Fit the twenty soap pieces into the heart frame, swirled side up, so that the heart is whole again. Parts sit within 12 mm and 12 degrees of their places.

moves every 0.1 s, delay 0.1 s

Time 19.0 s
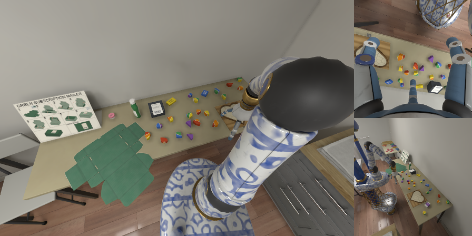C554 R577643342501600501400501494142t500418647i571541647m429541647e545534284

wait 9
R500498500
R499491498500501500500t500506500i495497500m505497500
R497481496500503500500t500512500i490494500m510494500
R495467492500508500500t500511500i490494500m510494500
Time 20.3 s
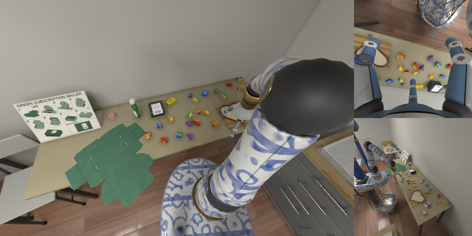C554 R576639341501600501400501496134t500425647i565538647m435538647e544534280

R493456490500512501500t500509499i491495499m509495499
R493447488499516501500t500506500i491495500m509495500
R493443487499518501500t500505500i496498500m504498500
R493442486499517501500t500506500i496498500m504498500
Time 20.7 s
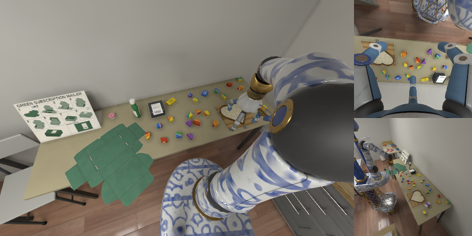C554 R573617336500600501402500519111t500435647i554531647m445531647e541532265

R494444487499516501500t500498500i495497500m505497500
R495452489499515500500t500510501i479488499m521488499
R496462491499511500500t500501500i499500500m501500500
R497472493499506501500t500508500i495497500m505497500
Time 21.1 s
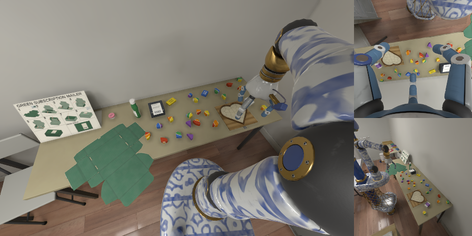C554 R571595331501600501408500540089t500442647i542525647m458525647e539533256

R499482496499503501500t500498499i510505500m490505500
R500491499
hold
hold
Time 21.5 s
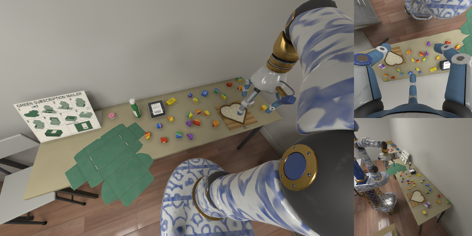C554 R570590329500600500409500542103t500440647i551529647m449529647e539533256

R500500500
hold
R500502500
R500506500e499506500
R500510500e499512500
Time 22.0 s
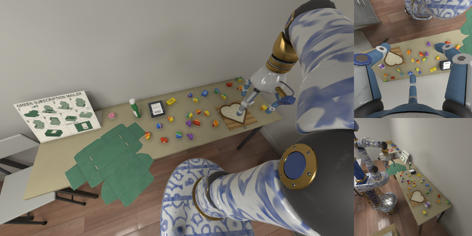C554 R570591329500600500409500542104t500440647i552530647m448530647e539533256

R500514500e500516500
R500517500e500518500
R500521500e500520500
R500525500e500521500
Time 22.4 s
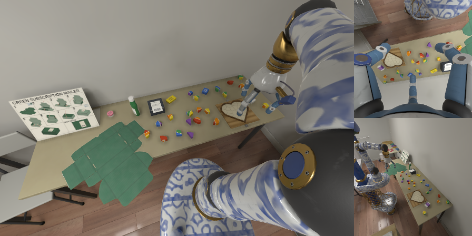C554 R570591329500600500409500542104t500440647i552530647m448530647e539533256

R500525500e500520500
R500521500e500520500
R500519500e500520500
R500519500e500520500
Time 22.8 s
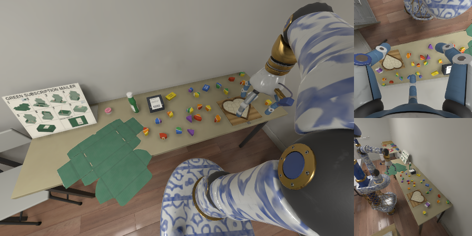C554 R570592329500600500409500542104t500440647i552530647m448530647e539533256

R500520500e500520500
R500519500e500520500
R500520500e500520500
R500520500e500520500
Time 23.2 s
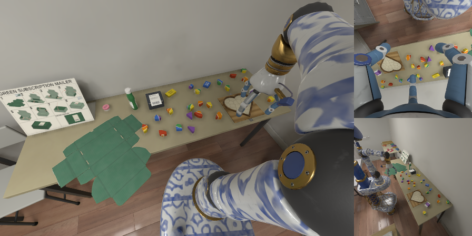C554 R570592329500600500409500542104t500440647i552530647m448530647e539533256

R500519500e500520500
R500520500e500520500
R500520500e500520500
R500519500e500520500
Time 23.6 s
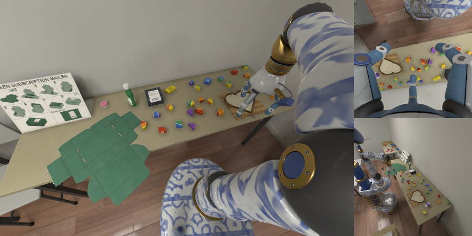C554 R570592329500600500409500542104t500440647i552530647m448530647e539533256

R500520500e500520500
R500519500e500520500
R500520500e500520500
R500519500e500520500
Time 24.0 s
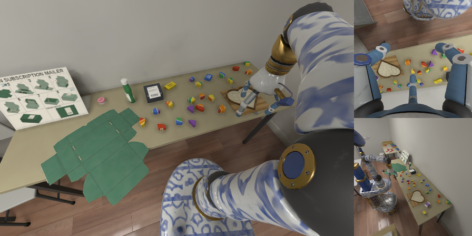C554 R570592329500600500409500542104t500440647i552530647m448530647e539533256

R500519500e500520500
R500520500e500520500
R500520500e500520500
R500520500e500520500
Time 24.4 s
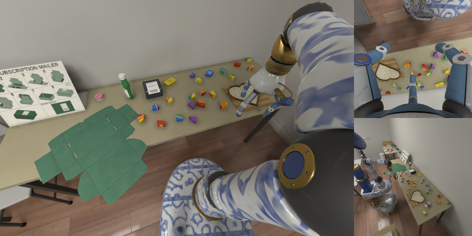C554 R570592329500600500409500542104t500440647i552530647m448530647e539533256

R500520500e500520500
R500519500e500520500
R500518500e500520500
R500519500e500520500
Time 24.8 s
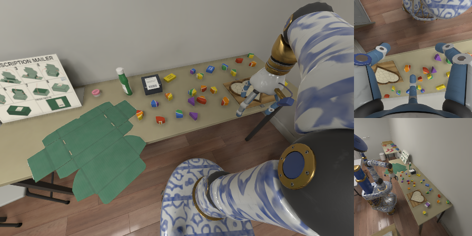C554 R570592329500600500409500542104t500440647i552530647m448530647e539532256

R500519500e500520500
R500516500e500520500
R500511500e500517500
R500507500e500510500
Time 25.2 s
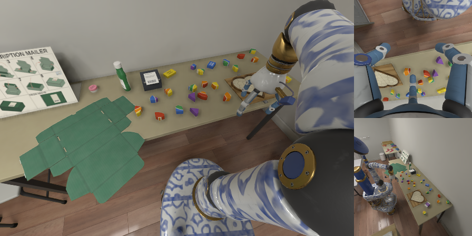C554 R570590329500600500409500542104t500440647i552530647m448530647e539533256

hold
hold
hold
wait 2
B503496502
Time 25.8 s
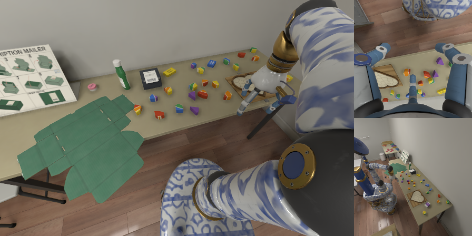C554 R570590329500600500409500542104t500440647i552530647m448530647e539533256

B508489505
B515481509
B520473512
B525467515
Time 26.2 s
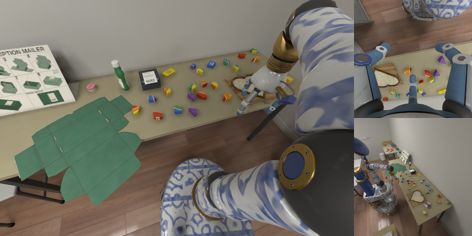C554 R570590329500600500409500542104t500440647i552530647m448530647e540533257

B530461518
B534456520
B537452522
B539449523
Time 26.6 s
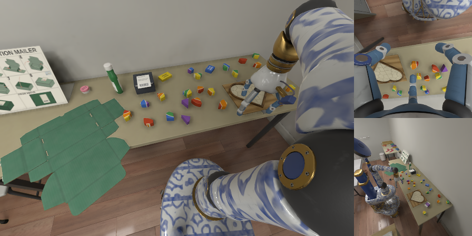C554 R570590329500600500409500542104t500440647i552530647m448530647e541533258

B540448524
B541447524
B541448524
B539449523
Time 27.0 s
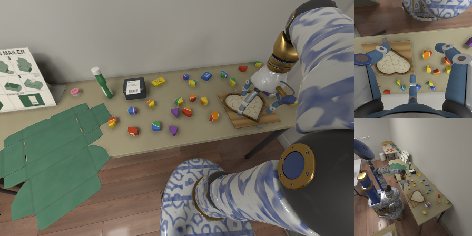C554 R570591329500600500409500542104t500440647i552530647m448530647e541533258

B537452522
B534456520
B530461518
B525467515
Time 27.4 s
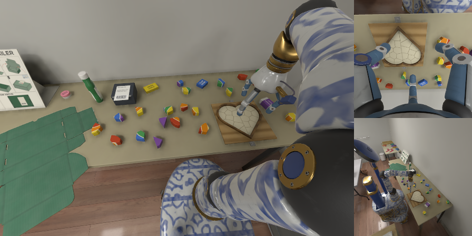C554 R570591329500600500409500542104t500440646i552530647m448530647e541533257

B520474512
B514480509
B508488506
hold
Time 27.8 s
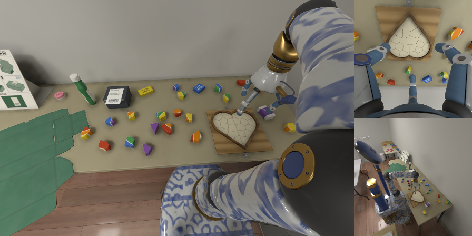C554 R570591329500600500409500542104t500440646i552530647m448530647e538533256

hold
hold
hold
hold
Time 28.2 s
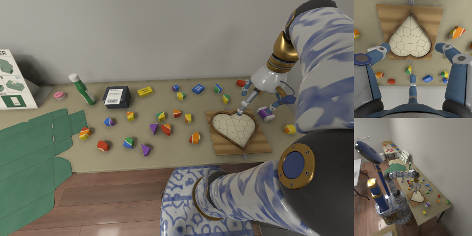C554 R570591329500600500409500542104t500440646i552530647m448530647e539533256

R499501500t500503500
R492504503500498500500t500510500i495498500m505498500
R482508506500495500500t500514500i490495500m510495500
R472514509500489500500t500510500i490495500m510495500
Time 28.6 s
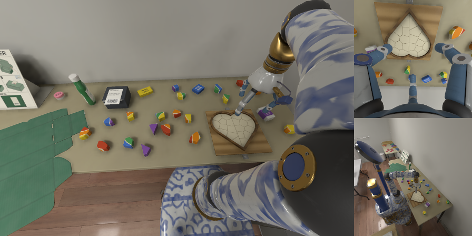C554 R566592331500600500408500539092t500449647i548528647m452528647e539533256

R465519511500481500500i490494499m510494499
R462520512500476500500t500502500i490494494m510494494
R461520512501475501500t500507496i490494491m510494491
R461520513501475501500t500510491i489494487m511494487
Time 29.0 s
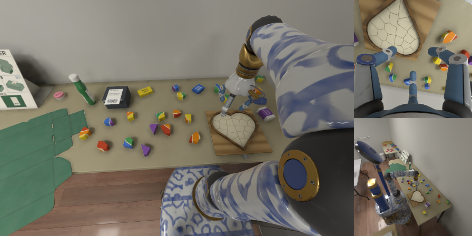C554 R550601336501600500400501506066t500456646i534520641m466520641e539533257

R461520513500475500500t500511488i495497494m505497494
R461520512500475500500t500509491i496498495m504498495
R461521512500474501500t500502498i497498498m503498498
R461520512501474501500t500499500
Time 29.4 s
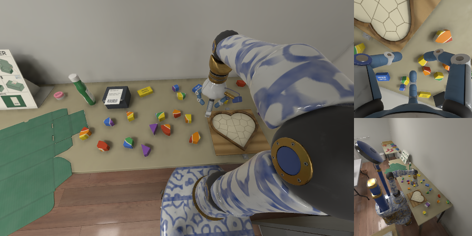C554 R533610342501600499405501467047t500468635i527516633m473516633e539532264

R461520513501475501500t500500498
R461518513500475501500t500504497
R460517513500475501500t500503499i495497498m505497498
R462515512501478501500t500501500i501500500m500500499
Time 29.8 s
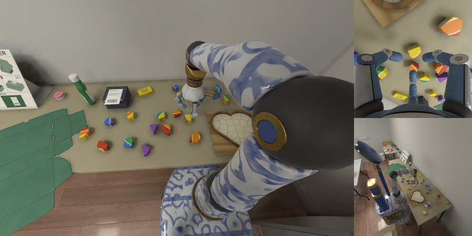C554 R515618348501600500425501434042t500469633i525514632m475514632e536533274

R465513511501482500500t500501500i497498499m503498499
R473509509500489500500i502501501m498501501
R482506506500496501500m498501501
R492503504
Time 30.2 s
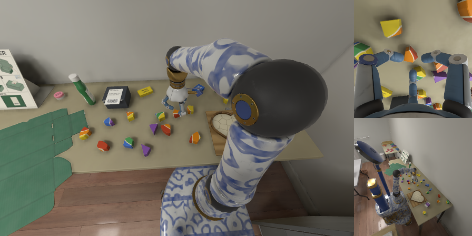C554 R503623352501600500438501421041t500470633i524514632m476514632e533534282

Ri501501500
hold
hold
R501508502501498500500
